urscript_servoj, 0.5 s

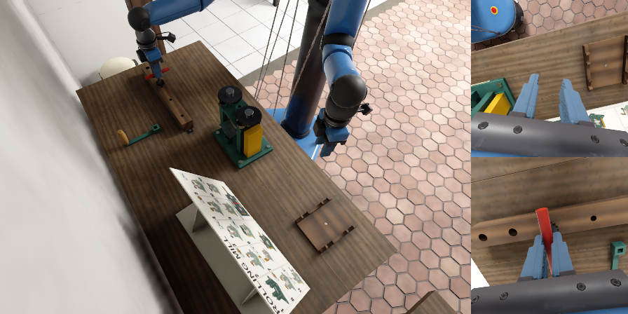R joints -4 24 69 0 -93 5, 581 -177 120, 0 0 -100, 1 100 0, 13. L joints 45 3 112 0 -114 -70, 335 470 191, 0 0 -100, 42 91 0, 33. Torso joints 833. Base. Camera 796 718 880, -28 -45 -85, -83 55 -1
servoj([-0.0784, 0.4224, 1.2078, -0.0004, -1.6288, 0.0870]) # right
rq_move(220) # right
servoj([0.7876, 0.0480, 1.9492, 0.0033, -1.9947, -1.2240]) # left
rq_move(166) # left
set_torso([0.833])
set_base([0.000, 0.000, 0.0000])

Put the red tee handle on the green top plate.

servoj([-0.2425, 0.3867, 1.4555, 0.0001, -1.8425, 0.2508]) # right
rq_move(255) # right
rq_move(168) # left
set_base([0.000, 0.000, -0.0001])
